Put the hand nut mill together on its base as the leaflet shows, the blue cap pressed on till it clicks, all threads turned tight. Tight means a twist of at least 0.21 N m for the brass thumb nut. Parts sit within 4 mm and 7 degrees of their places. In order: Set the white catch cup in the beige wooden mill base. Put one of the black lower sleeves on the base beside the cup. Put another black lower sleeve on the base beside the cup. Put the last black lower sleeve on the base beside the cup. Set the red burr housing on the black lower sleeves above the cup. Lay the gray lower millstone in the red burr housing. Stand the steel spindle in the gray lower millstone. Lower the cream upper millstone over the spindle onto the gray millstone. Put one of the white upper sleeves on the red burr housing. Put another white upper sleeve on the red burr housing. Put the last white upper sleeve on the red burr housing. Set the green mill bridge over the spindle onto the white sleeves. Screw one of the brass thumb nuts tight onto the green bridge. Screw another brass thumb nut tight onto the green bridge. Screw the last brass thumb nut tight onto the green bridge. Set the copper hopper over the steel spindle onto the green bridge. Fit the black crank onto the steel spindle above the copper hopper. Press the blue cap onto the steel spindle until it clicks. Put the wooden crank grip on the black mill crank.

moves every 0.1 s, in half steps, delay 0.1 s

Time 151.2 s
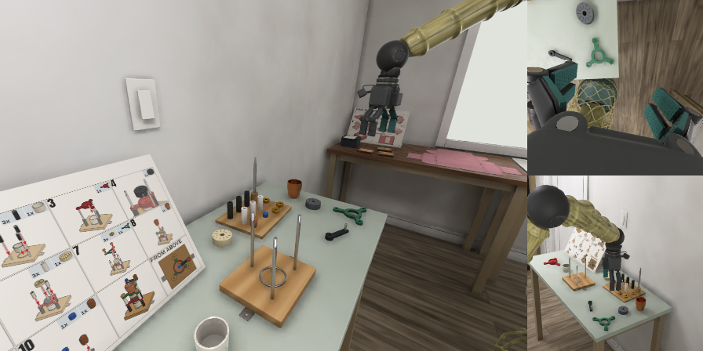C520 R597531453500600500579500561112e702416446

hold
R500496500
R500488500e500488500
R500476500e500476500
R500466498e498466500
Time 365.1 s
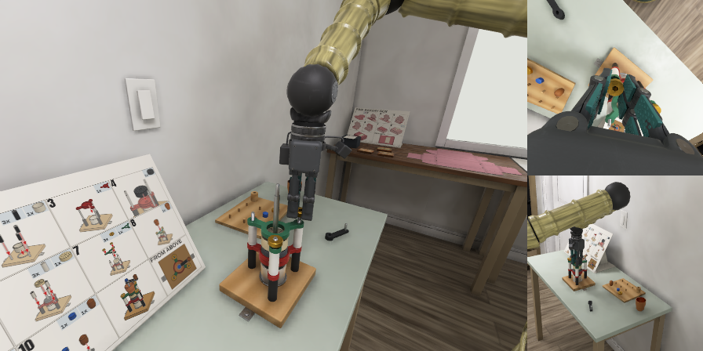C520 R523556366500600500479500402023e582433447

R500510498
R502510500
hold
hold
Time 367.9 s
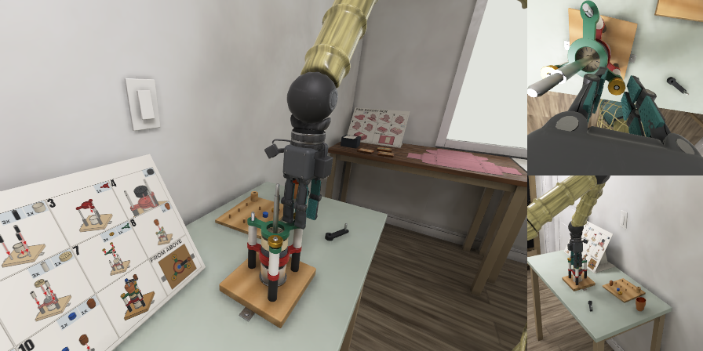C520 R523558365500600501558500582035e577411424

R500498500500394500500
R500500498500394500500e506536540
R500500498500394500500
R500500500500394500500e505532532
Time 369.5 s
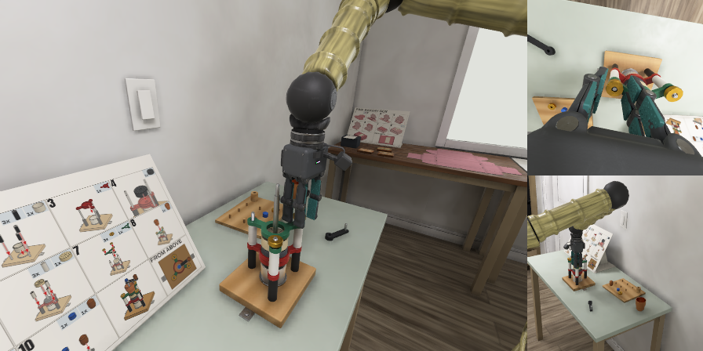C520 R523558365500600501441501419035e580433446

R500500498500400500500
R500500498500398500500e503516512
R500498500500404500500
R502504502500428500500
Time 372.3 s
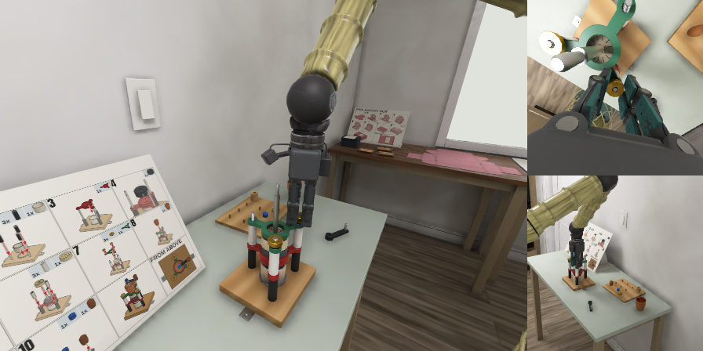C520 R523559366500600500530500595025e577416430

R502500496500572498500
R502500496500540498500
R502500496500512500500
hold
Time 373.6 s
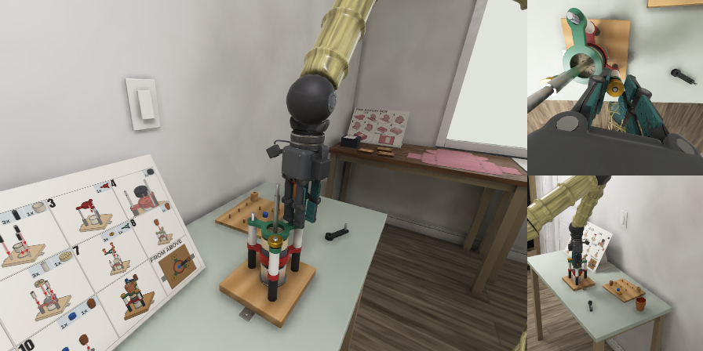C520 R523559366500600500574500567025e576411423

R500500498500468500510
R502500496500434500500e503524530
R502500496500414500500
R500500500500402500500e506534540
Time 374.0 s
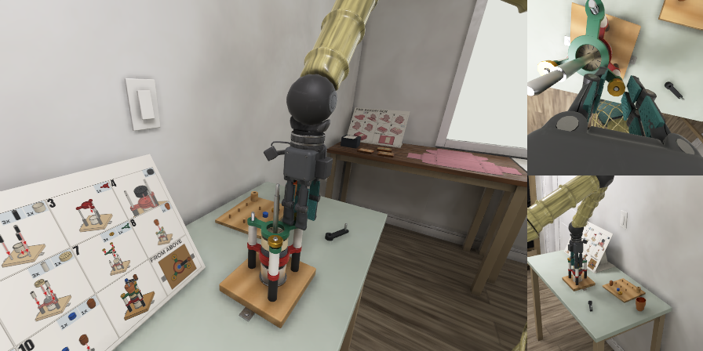C520 R523559365500600500549500587035e577413426

R498498500500398500500
R500500500500398500500e506532536
R502500500500396500500
R500500500500396500500e505528528
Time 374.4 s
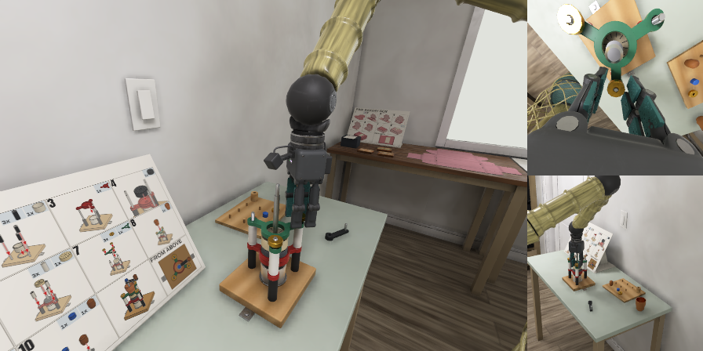C520 R523559366500600500474500597035e578420434

R500500498500396500500e505528526
R500500500500396500500e505526524
R500498498500398500500e504522520
R502500500500398500500
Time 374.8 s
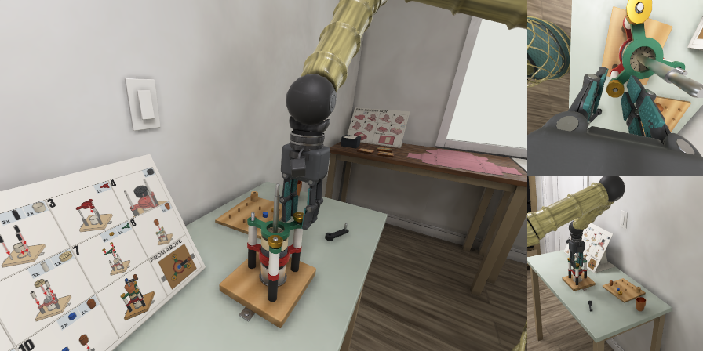C520 R523559366500600500413500549035e579426440

R500500498500396500500e504520518
R500498500500396500500
R500500500500398500500e504520516
R502500500500398502500
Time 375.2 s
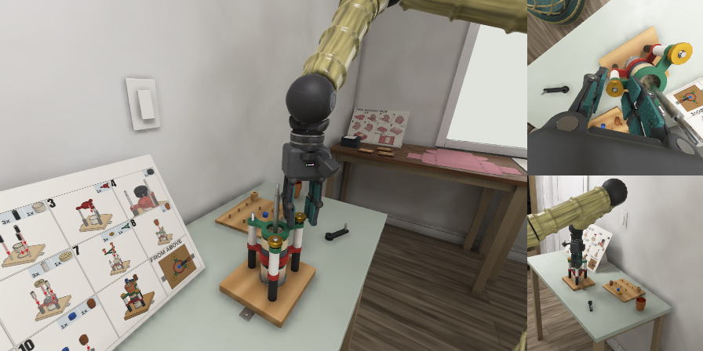C520 R523559366500600501404500473035e579430443

R500500500500396502500e503518512
R500498500500396500500
R500500500500396500500e503518512
R500500498500398500500e503518512
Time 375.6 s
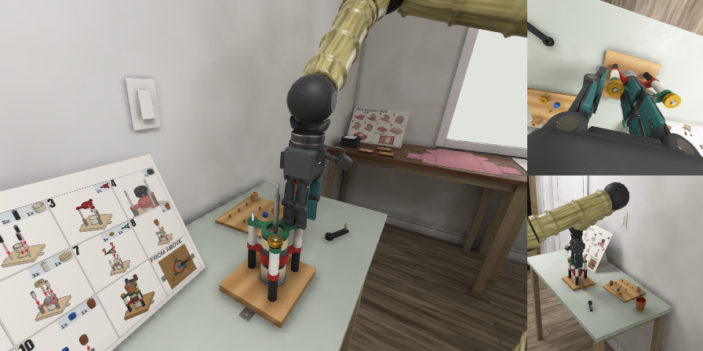C520 R523559366500600500452500412035e580433446

R502500498500400500500
R500498500500402500500e503514510
R500498500500410500500
R500500500500428500485e500508504
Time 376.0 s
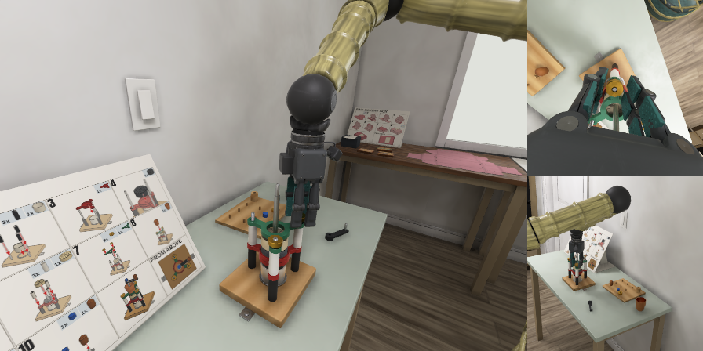C520 R523559366500600500525500403035e581437448

R500500498500482500500
R500500498500542500500e500498500
R502500498500578500500
R502500498500594500500e497490492
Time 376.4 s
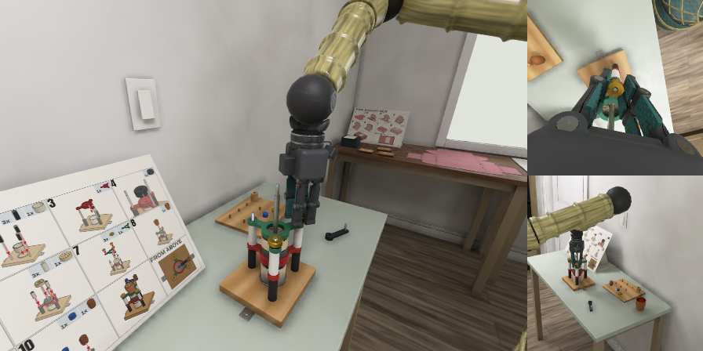C520 R523559366500600500523500403023e581437449

R502500498500600500500
R502500498500602500500e497488490
R500500498500604500500
R502500498500604500500e497488490
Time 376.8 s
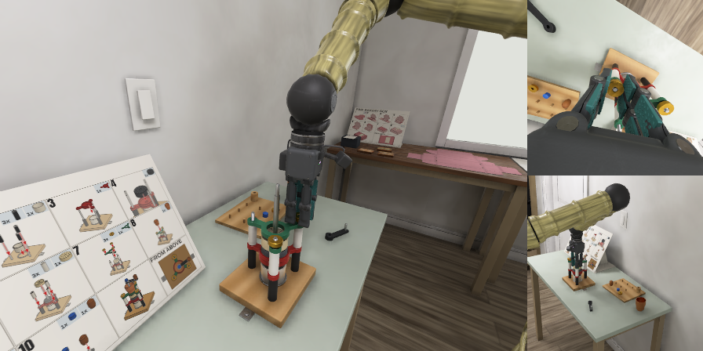C520 R523559366500600500450500413023e580435447

R502500498500604500500
R502500498500604500500e497486488
R502500498500604500500
R502500498500602500500e497484486
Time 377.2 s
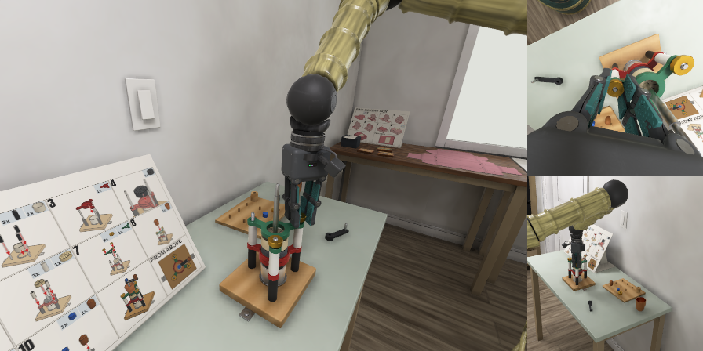C520 R523559366500600501403500475023e580431444

R502500498500602500500
R502500498500604500500e496480484
R502500498500604500500
R502500498500604500500e496478480
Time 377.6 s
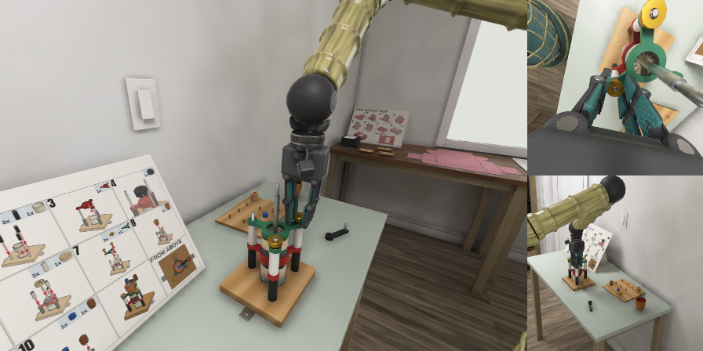C520 R523559366500600501414499551023e579427441

R502500496500604500500
R502500496500602500500e493478477
R502498496500580500500
R502498498498552500500
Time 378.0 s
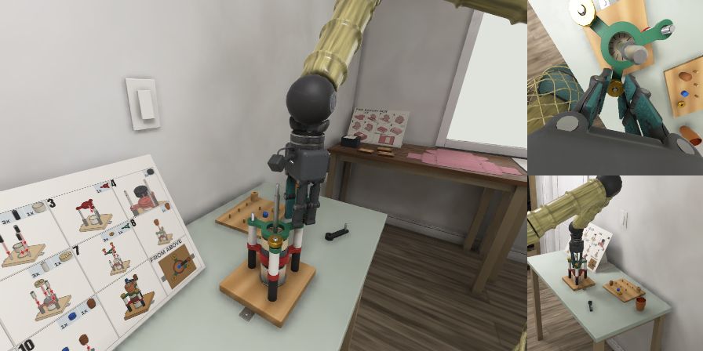C520 R523560366500600501473499596023e578422436

R502498498498538500500
R502498496500534500500e497494490
R502498496500532500500
R502498496500534500500
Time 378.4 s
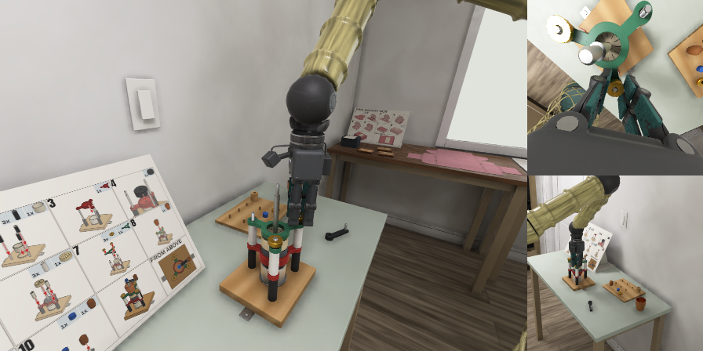C520 R523560366500600501503499600023e578419433

R502500496500558500500e496486482
R502500496500584500500
R502500496500588500500e495474468
R502500496498576500512
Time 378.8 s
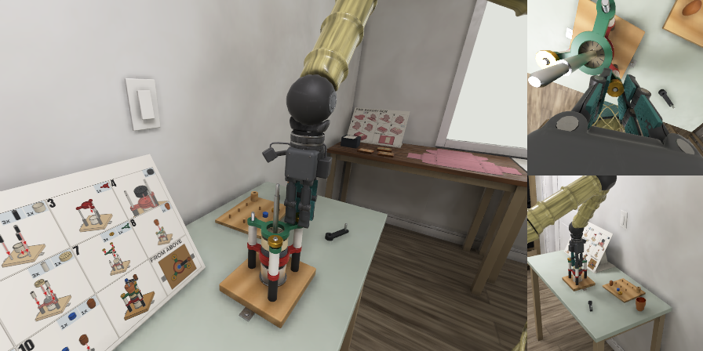C520 R523559366500600501550499586023e577415429

R502498496498524500500
R502498498500464498500
R500500500500424500500e503528532
R500502502500404500500e506534540
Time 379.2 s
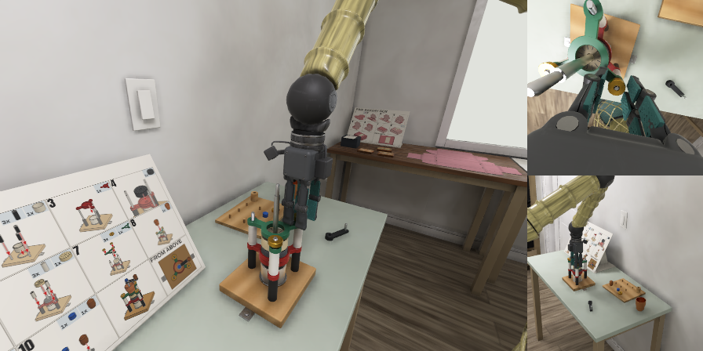C520 R523559365500600500552500585035e577414427

R500500500500398500500e506532536
R500498498500398500500e505530532
R500498498500396500500e505528530
R500500500500396500500e505526526
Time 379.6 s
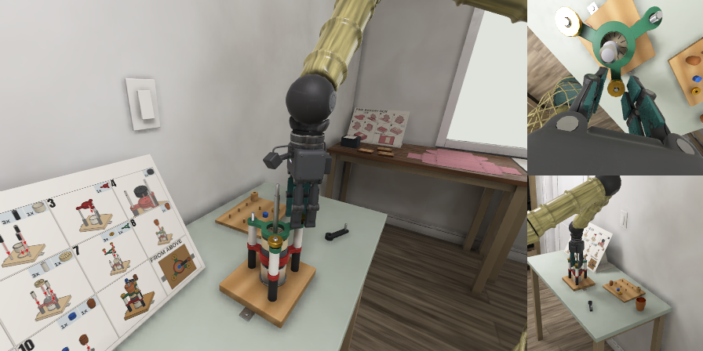C520 R523559365500600500478500597035e578421435

R500500500500398500500e505526524
R500500500500396502500
R502500500500396500500e504522520
R502500498500398500500
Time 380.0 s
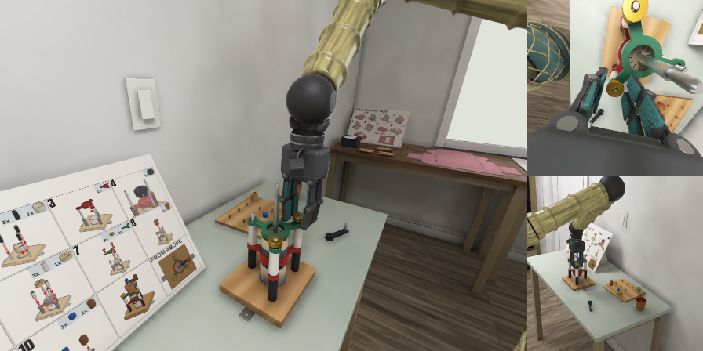C520 R523559366500600500415500552035e579426440

R500500498500398500500e504520518
R500500500500396500500
R500500500500396500500e504522516
R500498500500396502500
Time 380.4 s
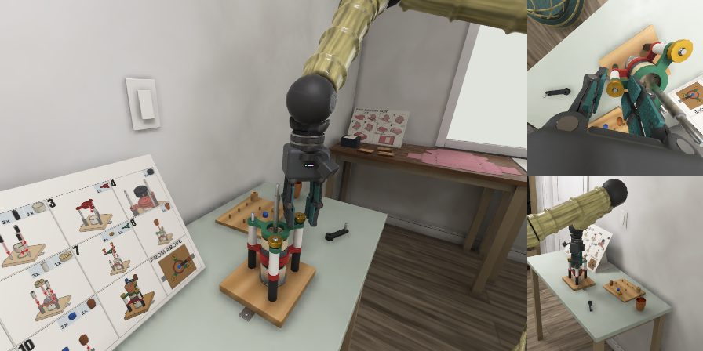C520 R523560366500600501403500476035e579430443

R500498500500398502500e505516513
R500498500500398500500
R502500498500396500500e503518512
R500500498500396500500
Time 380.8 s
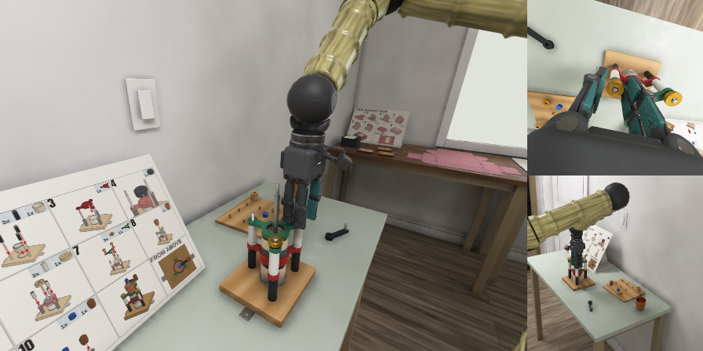C520 R523559366500600500448500415035e580434446

R500502500500398500500e501516508
R500498500500402500500e503518512
R500498500500410500500
R500500500500420500500
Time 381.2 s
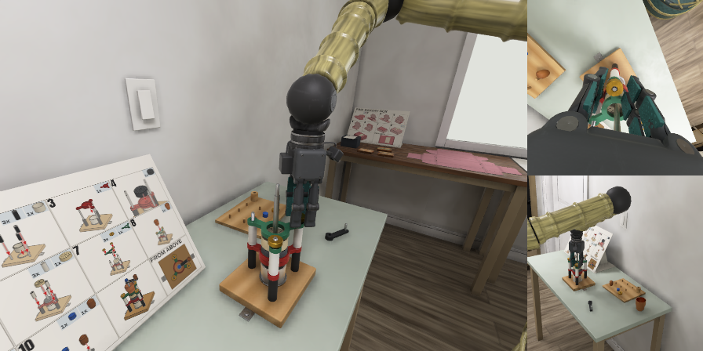C520 R523559366500600500521500402035e581437449

R500500498500448500500e500506504
R502500498500480500500
hold
hold
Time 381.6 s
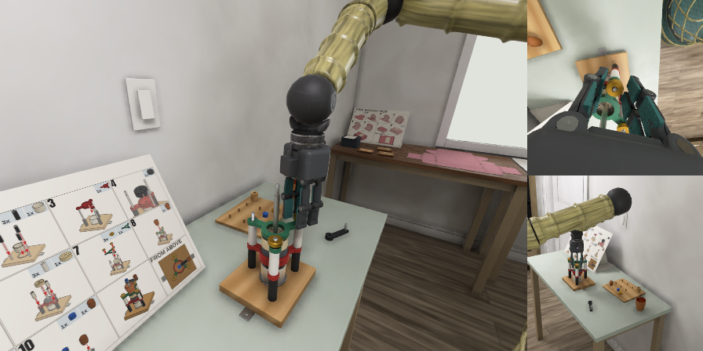C520 R523560366500600500551500414035e581439450

R500498498500530500485
R500498498500564500500e497492492
R500498498500586500500e497492492
R502500498500596500500e497492492
